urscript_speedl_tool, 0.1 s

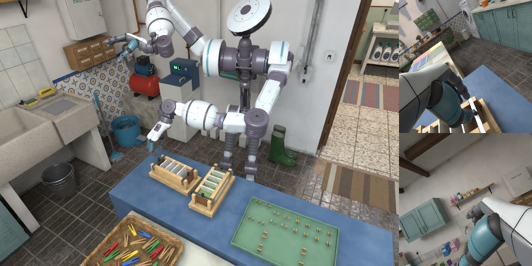R -438 356 1216, -85 30 -44, -53 -39 75, 119, tips 21 -14 152, 30 130 154, 6 130 155. L -278 854 1046, -4 100 0, 61 2 79, 23, tips 21 -36 153, 30 -80 154, 6 -80 155. Base. Camera 1024, -3 58 81, 100 5 0

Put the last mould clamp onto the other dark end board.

speedl(in_tool([0.000, 0.000, 0.000, 0.00, 0.00, 0.00]), a=5) # right
rq_move(0) # right
set_thumb([0.000, 0.000, 0.000]) # right
set_index([0.000, 0.000, 0.000]) # right
set_middle([0.000, 0.000, 0.000]) # right
speedl(in_tool([-0.011, 0.022, -0.032, 0.09, 0.05, 0.00]), a=5) # left
rq_move(204) # left
set_thumb([0.001, 0.010, 0.000]) # left
set_index([0.000, -0.010, 0.000]) # left
set_middle([0.000, 0.000, 0.000]) # left
set_base([0.000, 0.000, 0.00])
